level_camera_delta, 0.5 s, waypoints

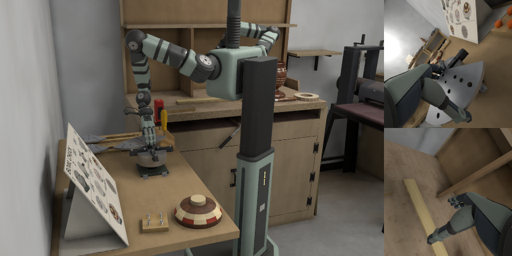R 142 328 2190, 1 100 1, -63 -1 77, 81, tips 13 -10 103, 18 89 104, 3 90 105, -11 90 102. L -195 550 1460, 3 99 -11, -31 12 94, 81, tips 15 19 98, 19 -98 99, 4 -98 101, -10 -93 101. Base. Camera 654, 0 32 95, 100 -1 0

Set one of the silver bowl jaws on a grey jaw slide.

R500500500500500500500 L501492499t496493502i499519505m500511502r502507502 B500500500
